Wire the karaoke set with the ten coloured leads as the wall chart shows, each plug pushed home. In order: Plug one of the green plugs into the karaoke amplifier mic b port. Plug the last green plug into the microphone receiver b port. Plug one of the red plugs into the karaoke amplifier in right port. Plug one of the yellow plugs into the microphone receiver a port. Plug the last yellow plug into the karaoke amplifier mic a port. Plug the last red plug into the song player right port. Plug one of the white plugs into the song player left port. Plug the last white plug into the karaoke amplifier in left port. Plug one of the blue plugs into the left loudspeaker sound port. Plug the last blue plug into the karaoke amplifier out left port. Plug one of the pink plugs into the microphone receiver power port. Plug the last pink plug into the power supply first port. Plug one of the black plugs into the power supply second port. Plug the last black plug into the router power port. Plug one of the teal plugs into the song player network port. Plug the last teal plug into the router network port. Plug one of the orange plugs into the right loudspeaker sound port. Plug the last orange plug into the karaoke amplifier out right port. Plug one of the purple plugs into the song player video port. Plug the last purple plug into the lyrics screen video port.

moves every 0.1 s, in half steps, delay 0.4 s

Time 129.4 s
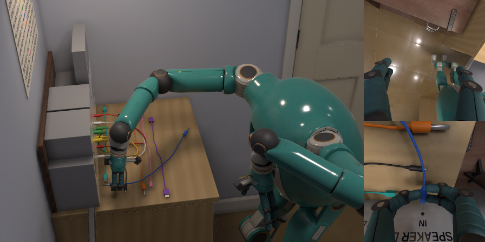C535 R439816595486599496525500403005t500487630i512509631m488509632e479749665 L554761512500600500458500591126t500575645i512426647m488426647e619725483

R489500499
R490500497
R488500496
R488500498
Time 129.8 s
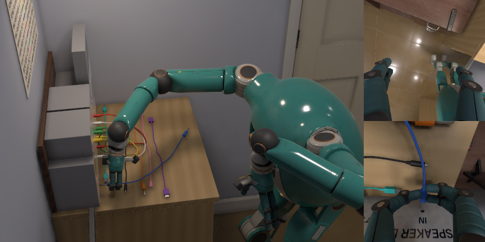C535 R437815595485599495529500404005t500487630i512509631m488509632e479749664 L554761512500600500458500591126t500575645i512426647m488426647e619725483

R489500499
R489500499
R488500498t500520486i500484489m500482488
R485500499t500522484i500482488m500480487
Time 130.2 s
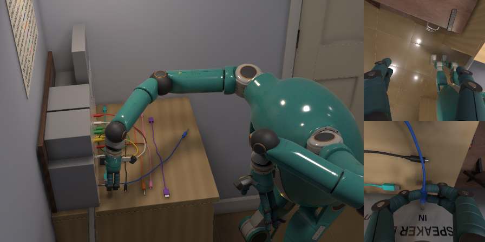C535 R435815594485599495529500404005t500487630i512509631m488509632e479750663 L554761512500600500458500591126t500575645i512426647m488426647e619725483

R485502499t500524482i500481486m500478485
R485500499t500524480i500480485m500477484
R483500498
R480500499t500524481
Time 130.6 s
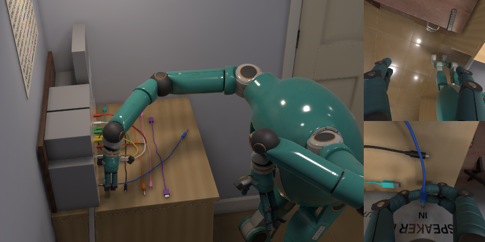C535 R433815594485599495529500404005t500487630i512509631m488509632e479750661 L554761512500600500458500591126t500575645i512426647m488426647e619725483

R477500497
R479502498
R480502499
R480502499
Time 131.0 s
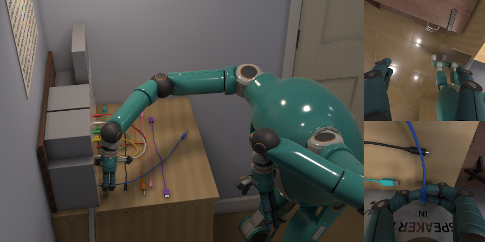C535 R432815594486599495529500404005t500487629i512509631m488509631e479751659 L554761512500600500458500591126t500575645i512426647m488426647e619725483

R480502499501500503500
hold
hold
R487502500t500522483i500482487m500480486
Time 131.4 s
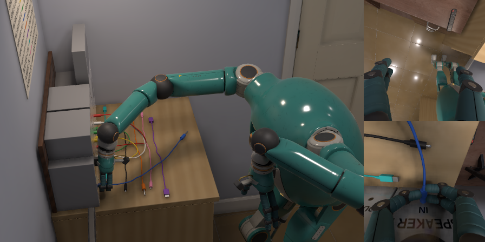C535 R429815593486599495529500404005t500487629i512509631m488509631e479751657 L554761512500600500458500591126t500575645i512426647m488426647e619725483

R491502500t500512491i500492494m500490493
Rt500500499i500504499m500503498
R491498500t500495500i500508500m500508499
R497484501t500495501i500508501m500508500
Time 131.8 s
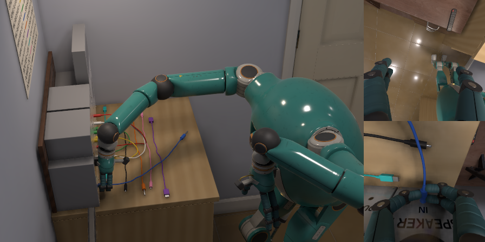C535 R429815593485599496529500404005t500487629i512509631m488509631e480751657 L554761513500600500458500591126t500575645i512426647m488426647e619725483

R511470506498504499500t500495500i500507500m500507500
R534466520498516499500t500498500i500503500m500502500e496472541
R553472537498532499500t500497500i500502500m500503500e497472557
R564480550499546497500t500497500i500503500m500503500e504472570
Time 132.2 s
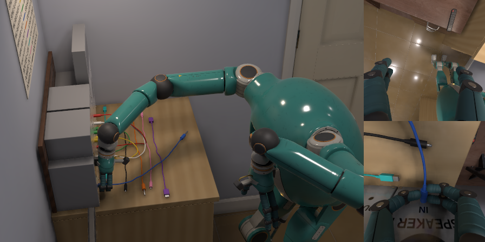C535 R429815593484599496529500404010t500485629i512513630m488512630e479751658 L554761512500600500458500591126t500575645i512426647m488426647e619725483

R569482554499554497500i500502500
R567484553499556497500
R565488552498556499500
R560486550498556499500
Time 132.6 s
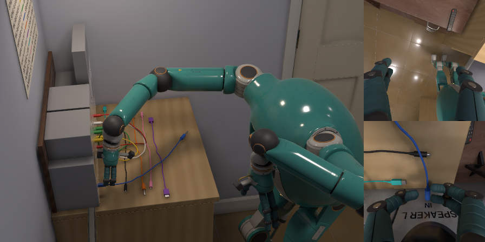C535 R435809598484599497517500401021t500481629i512519631m488518630e479746666 L554761512500600500458500591126t500575645i512426647m488426647e619725483

R558488549499558497500
R556488548499558497500
R555488550498558499500e515480544
R552490552498556499500
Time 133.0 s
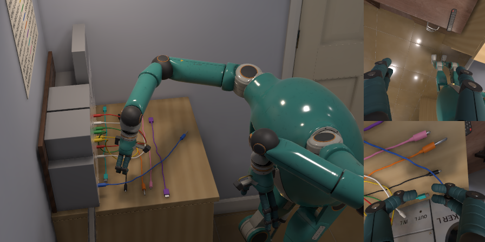C535 R450805610483599502476498403025t500478629i512521631m488521630e481741680 L554761512500600500458500591126t500575645i512426647m488426647e619725483

R550494551498556499500
R548500555498556499500
R544508557498556499500
R541514560499558497500
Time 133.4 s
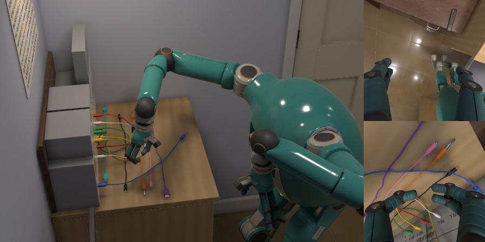C535 R462803621486599508438497422025t500478629i512521631m488521630e483738689 L554761512500600500458500591126t500575645i512426647m488426647e619725483

R540520562501558498500
R541522560500556500500
R544524562500556500500
R547524565500556500500
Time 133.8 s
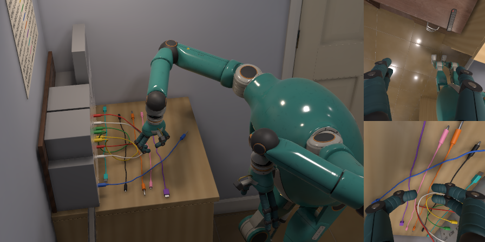C535 R472803633489599512411496454025t500478629i512521631m488521630e488736700 L554761512500600500458500591126t500575645i512426647m488426647e619725483

R550524565500554500500
R546522558500548500500
R543520552500540500500
R534518543500530500500
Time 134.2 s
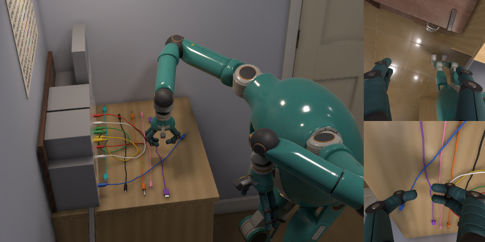C535 R482807647495599515400496495025t500478629i512521631m488521630e494736711 L554761512500600500458500591126t500575645i512426647m488426647e619725483

R524514531502522501500
R512508515
R503502504500504500500
hold
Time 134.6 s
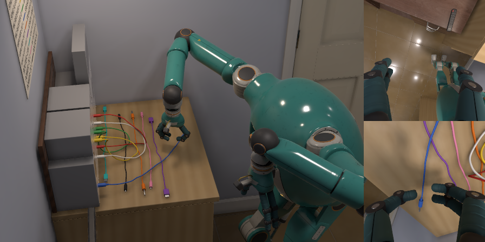C535 R492812660500599516405495531025t500478629i512521631m488521630e503734721 L554761512500600500458500591126t500575645i512426647m488426647e619725483

hold
B500500499
B500500489
B500499473
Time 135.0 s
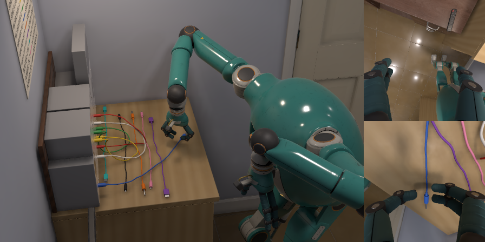C535 R495814664501599516409494540025t500478629i512521631m488521630e507733724 L554761512500600500458500591126t500575645i512426647m488426647e619725483

B500499461
B500499463
B500499477
hold
